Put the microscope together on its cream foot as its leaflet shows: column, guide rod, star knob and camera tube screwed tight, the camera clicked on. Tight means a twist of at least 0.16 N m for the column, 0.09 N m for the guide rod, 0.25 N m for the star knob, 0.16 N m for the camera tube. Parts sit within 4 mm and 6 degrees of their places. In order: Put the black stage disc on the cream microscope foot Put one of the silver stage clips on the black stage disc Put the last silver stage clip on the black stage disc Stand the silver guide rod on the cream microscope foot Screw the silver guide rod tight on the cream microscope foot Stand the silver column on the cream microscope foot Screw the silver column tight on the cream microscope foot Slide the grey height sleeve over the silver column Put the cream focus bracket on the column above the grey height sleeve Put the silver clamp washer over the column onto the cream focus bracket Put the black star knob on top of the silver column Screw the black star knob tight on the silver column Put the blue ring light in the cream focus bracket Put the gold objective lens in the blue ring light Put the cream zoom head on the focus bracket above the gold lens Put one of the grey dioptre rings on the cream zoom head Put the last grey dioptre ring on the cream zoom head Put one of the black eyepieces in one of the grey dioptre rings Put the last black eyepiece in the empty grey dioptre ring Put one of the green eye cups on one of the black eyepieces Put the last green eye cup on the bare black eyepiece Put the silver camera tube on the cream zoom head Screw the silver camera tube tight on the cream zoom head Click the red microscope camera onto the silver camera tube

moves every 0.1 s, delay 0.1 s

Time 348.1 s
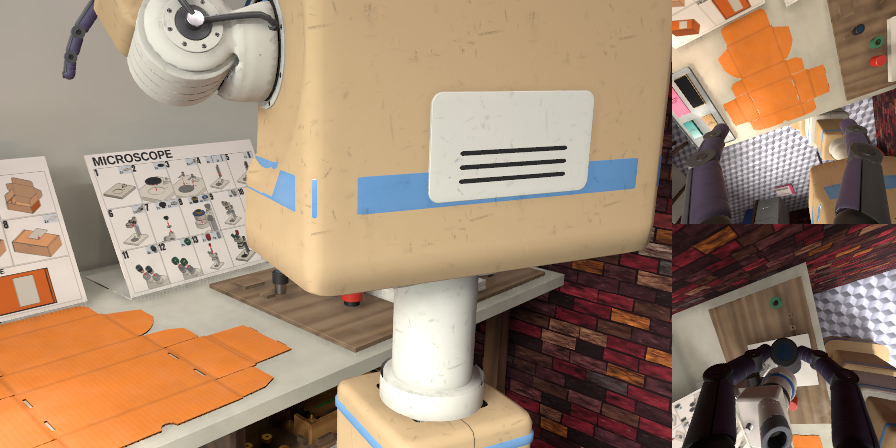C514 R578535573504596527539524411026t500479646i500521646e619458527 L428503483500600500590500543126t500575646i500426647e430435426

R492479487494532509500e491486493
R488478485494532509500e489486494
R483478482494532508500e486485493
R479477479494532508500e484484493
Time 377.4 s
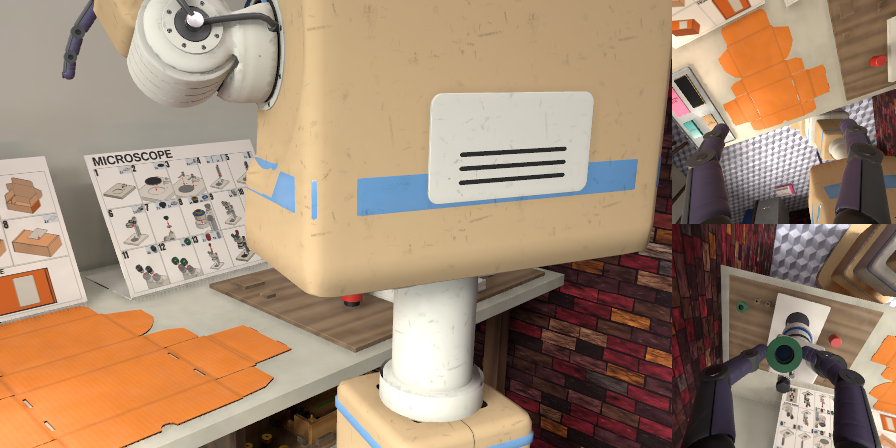C514 R557525559502599513443512419036t500474646i500526646e603446522 L428503483500600500590500543126t500575646i500426647e430435426

R500500499
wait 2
R500499499t500504499i500495499
Rt500501500i500500501
Rt500498500i500502500
Rt500496500i500504500
Rt500490500i500509500
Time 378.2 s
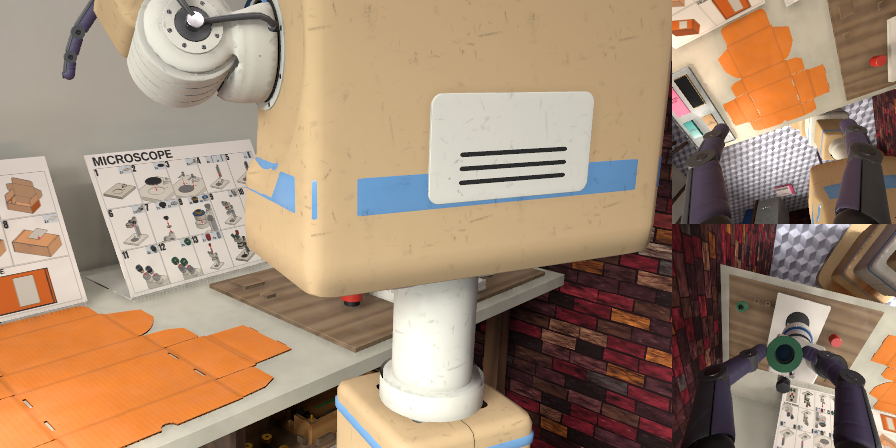C514 R557525559502599513443512419039t500472646i500528647e602446522 L428503483500600500590500543126t500575646i500426647e430435427

R501498499i500508500
Rt500495500i500505500
hold
hold
hold
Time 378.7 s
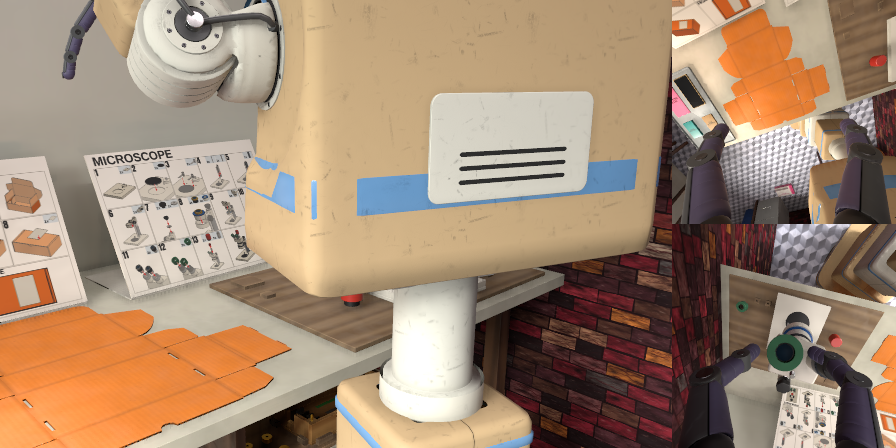C514 R557525560502599513443512419056t500464646i500536647e603446522 L428503483500600500590500543126t500575646i500426647e430435426

R502494496
R505487493
R510485492501496499500
R514491494502489498500
R519502498502482497500
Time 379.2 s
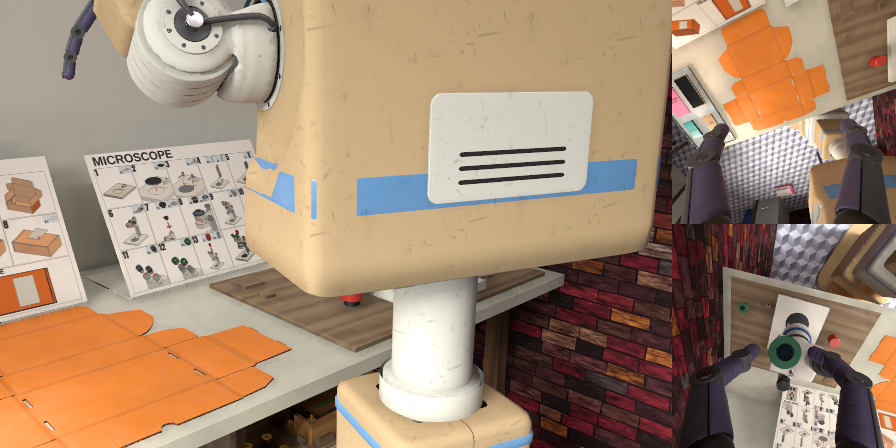C514 R559521558502599514444513418056t500464646i500536647e605444520 L428503483500600500590500543126t500575646i500426647e430435426

R522513502503476495500e517503499
R525523506504471494500
R527529508504467493500e523518509
R529535512504467492500e523526513
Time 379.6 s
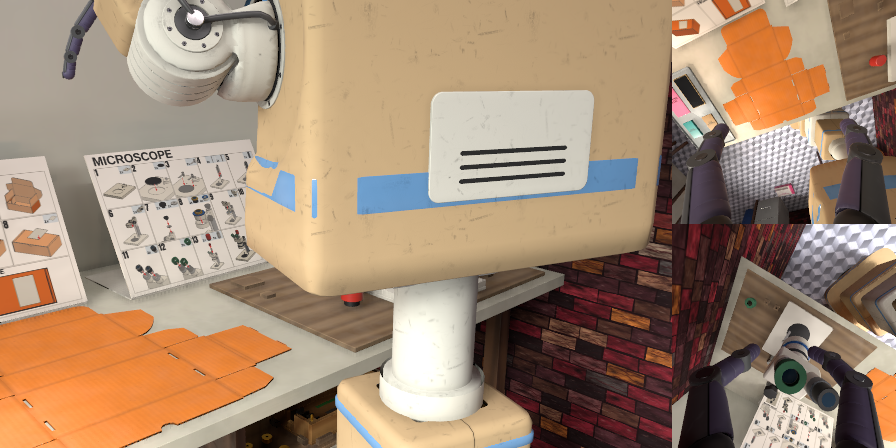C514 R567526559503598519473519405056t500464646i500536647e612446519 L428503483500600500590500543126t500575646i500426647e430435427

R528539516504470492500e521531515
R525544520504474493500e518535518
R522546522503479494500e515539519
R518546524503481494500e510540519
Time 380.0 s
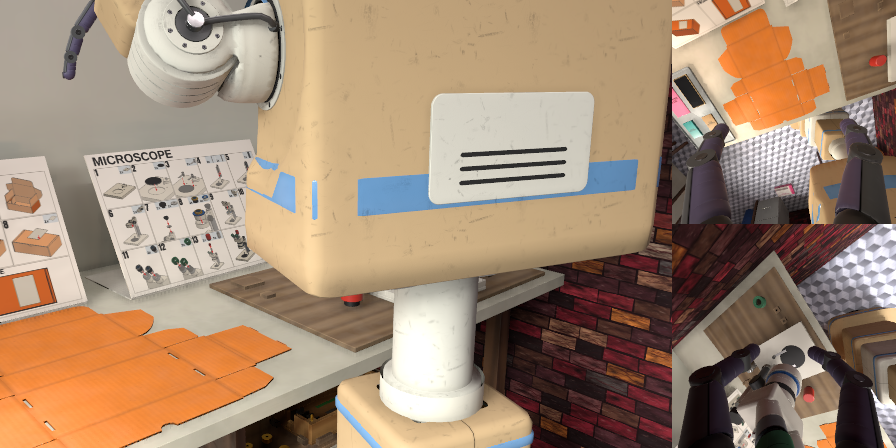C514 R579542566503597525517524404056t500464646i500536647e622458525 L428503483500600500590500543126t500575646i500426647e430435426

R515547526504479493500e506542518
R511546527504475492500e502543517
R506545528505471490500e499542515
R502542527505468489500e495538513
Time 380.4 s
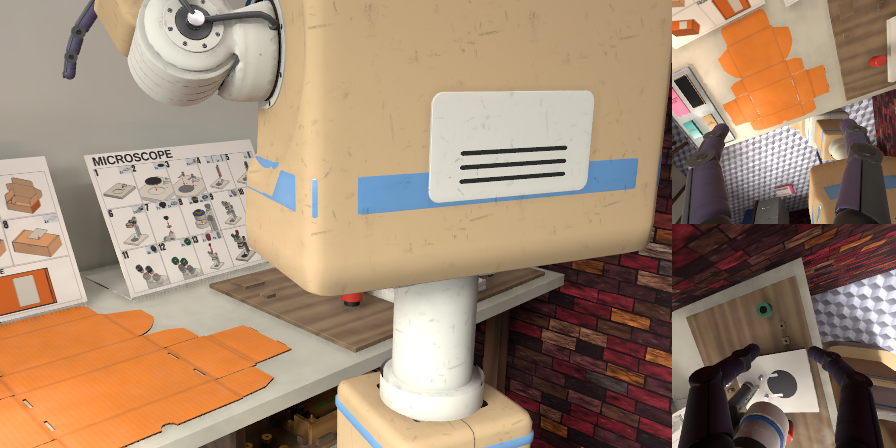C514 R585562577504596529548523415056t500464646i500536647e625475532 L428503483500600500590500543126t500575646i500426647e430435426

R499538526505467488500e490532512
R497536525505467487500e488527510
R496535525505467487500e485525510
R496534524505469487500e483523510
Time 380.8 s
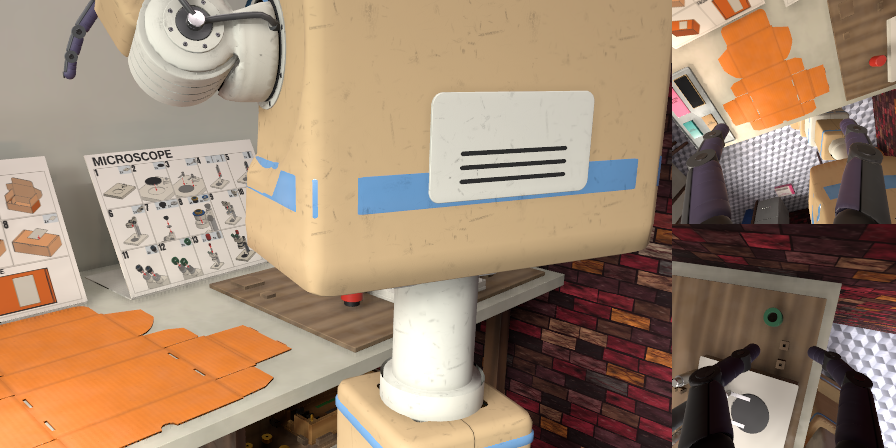C514 R585579588505593536583516447056t500464646i500536647e621488537 L428503483500600500590500543126t500575646i500426647e430435426

R496528521504473488500e486523507
R497523516503480491500e488520505
R498520513502487495500e489516504
R499513508502494498500e493512502
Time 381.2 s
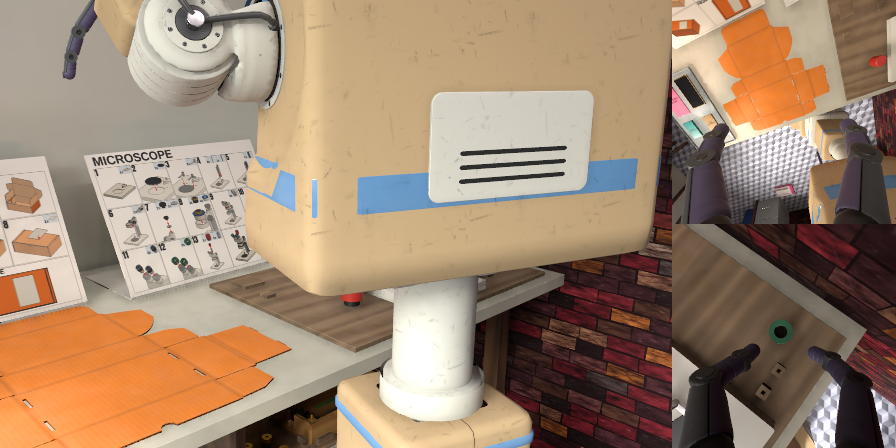C514 R584592597506591542598501482056t500464646i500536647e616497540 L428503483500600500590500543126t500575646i500426647e430435426

R499505503e496508501
Re497501501
hold
R499498499
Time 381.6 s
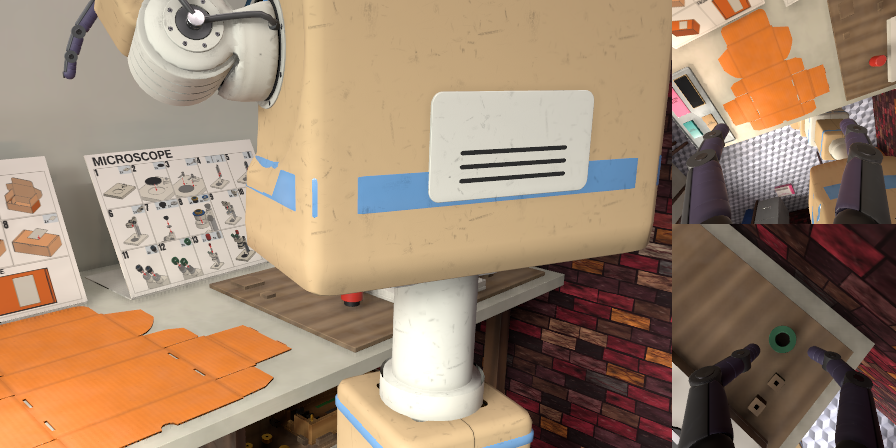C514 R584596600506590544599500488056t500464646i500536647e614499540 L428503483500600500590500543126t500575646i500426647e430435426

hold
R499502500
R499508502
R499513504
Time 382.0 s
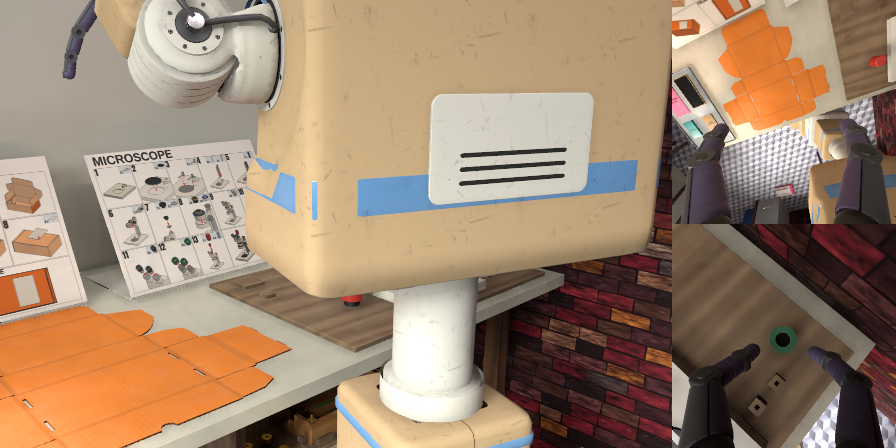C514 R584596600506590544599500488056t500464646i500536647e614499541 L428503483500600500590500543126t500575646i500426647e430436426

R500516506500499501500
R500515507
R501513505500500500500
R500509503
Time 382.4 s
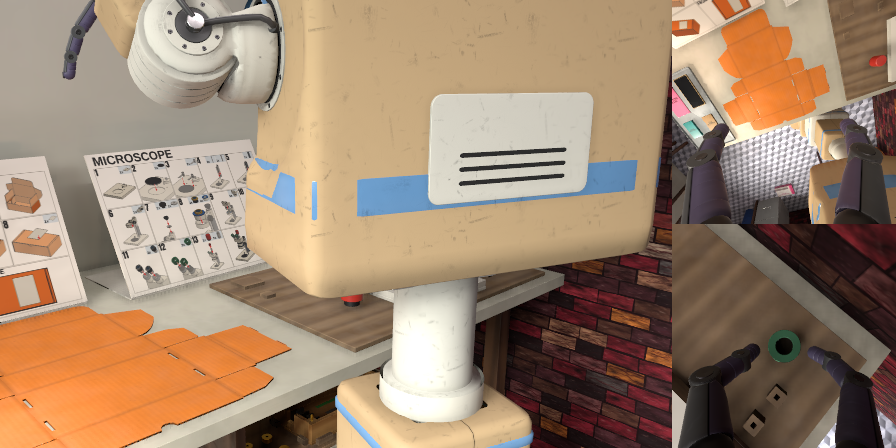C514 R584603603505590543599501488056t500464646i500536647e611504541 L428503483500600500590500543126t500575646i500426647e430436426

R500503501
hold
hold
hold
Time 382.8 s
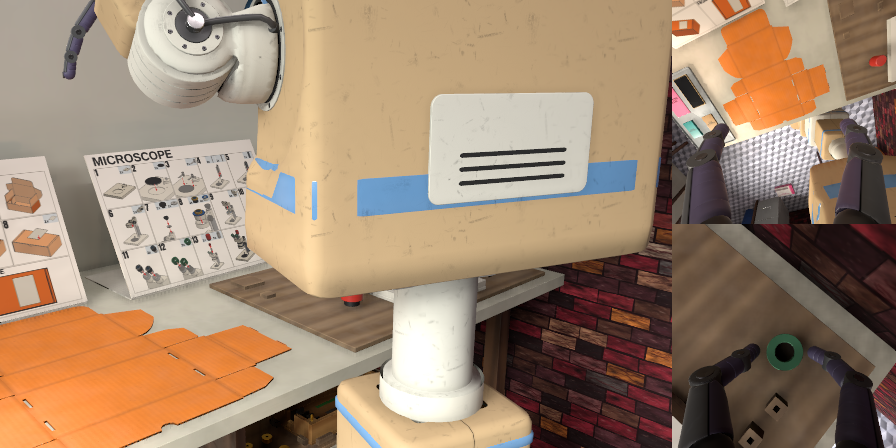C514 R584605604505590543599500488056t500464646i500536647e609506541 L428503483500600500590500543126t500575646i500426647e430436426

hold
R499498499
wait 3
Rt500505500i500495500
hold
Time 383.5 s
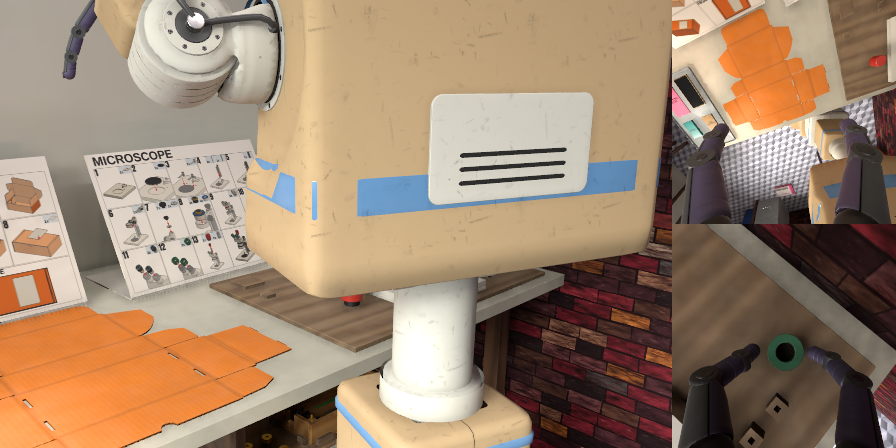C514 R584605604505590543599500488055t500464646i500536647e608506542 L428503483500600500590500543126t500575646i500426647e430436426

Rt500505500i500495500
Rt500505500i500495500
Rt500505500i500495500
Rt500505500i500495500
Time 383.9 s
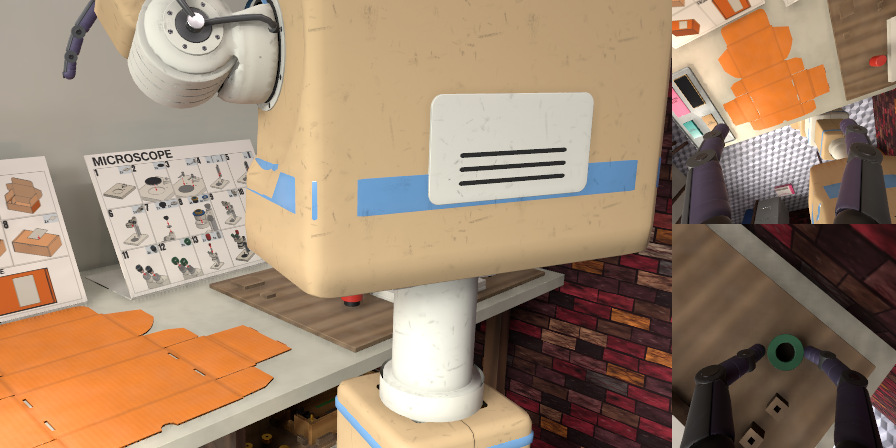C514 R584605604505590543599500488042t500471646i500530647e608506542 L428503483500600500590500543126t500575646i500426647e430436426

Rt500505500i500495500
Rt500503499i500496499
Rt500508497i500487496
Rt500514495i500478492
Rt500516494i500476491
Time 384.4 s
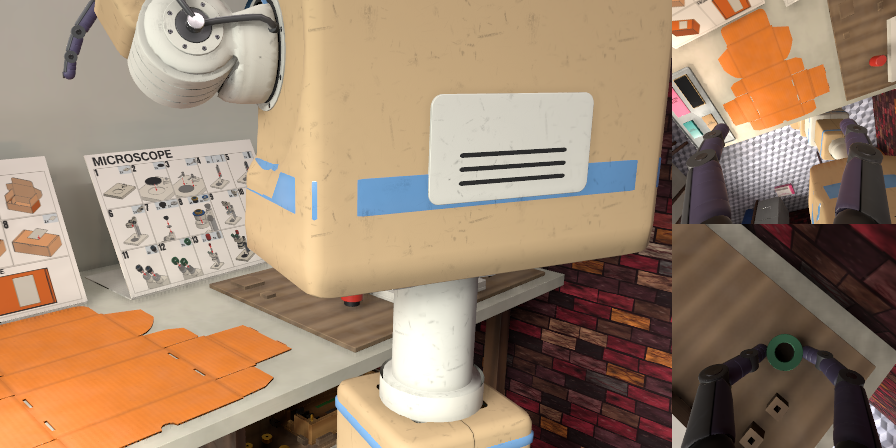C514 R584605604505590543599500488036t500474646i500527647e608506542 L428503483500600500590500543126t500575646i500426647e430436426

R500497498t500517495i500476492
R499492498
R499482498t500516495
R498470496
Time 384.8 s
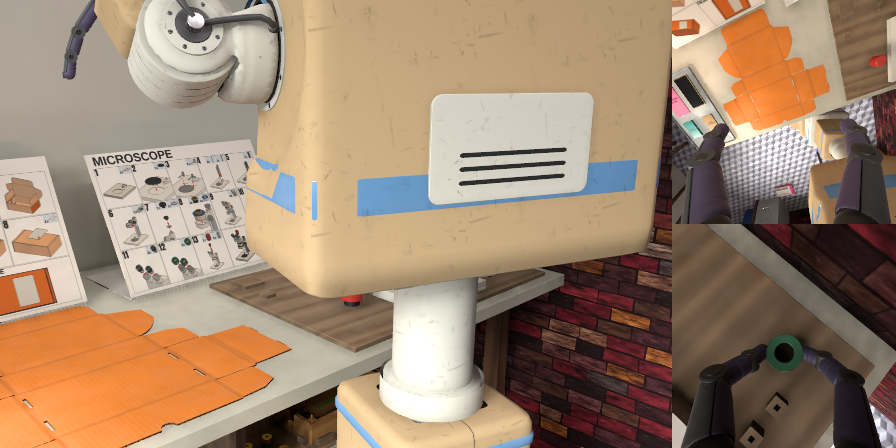C514 R584605604505590543599500488034t500475646i500526646e609506542 L428503483500600500590500543126t500575646i500426647e430436426

R496458492
R494450489
R493443487
R492443485
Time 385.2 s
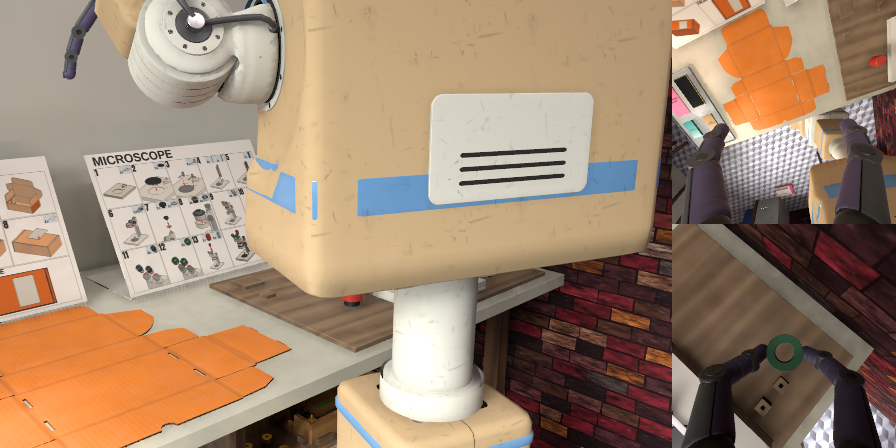C514 R582589602505590544599501488034t500475646i500526646e614496541 L428503483500600500590500543126t500575646i500426647e430436426

R491442485
R491441485
R491441485
R491441485e496467494
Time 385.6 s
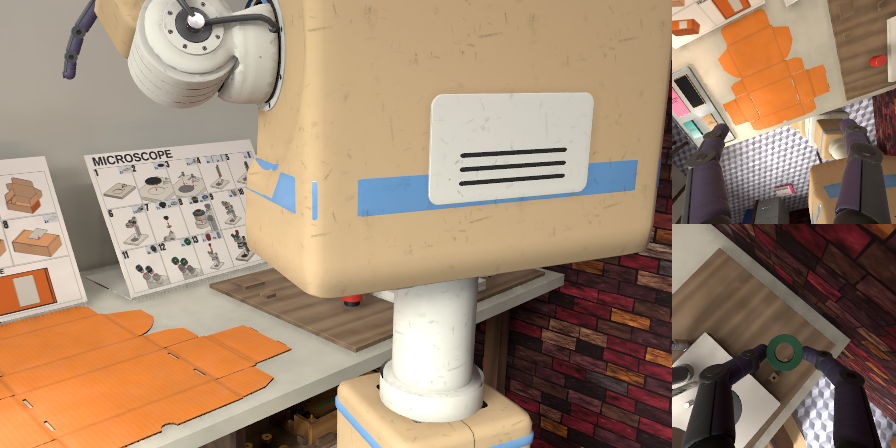C514 R579567596504590544599501488034t500475646i500526646e618485538 L428503483500600500590500543126t500575646i500426647e430436426

R491442485e492461492
R489441484499501500500e488455488
R488443482499504501500e485453484
R486445480499509504500e481453481
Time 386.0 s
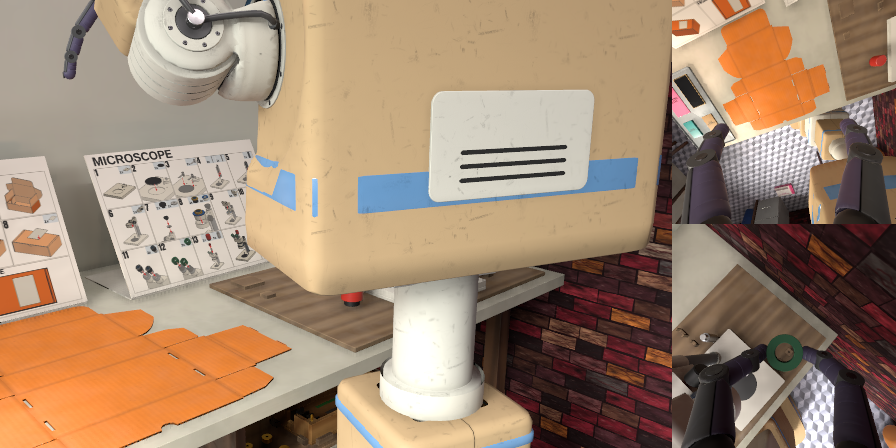C514 R575544591504590544599501488034t500475646i500526646e617470534 L428503483500600500590500543126t500575646i500426647e430435426

R481447477498516507500e477454479
R477453473498523510500e473460480
R473461471497530512500e470465480
R472467470497534513500e470471482
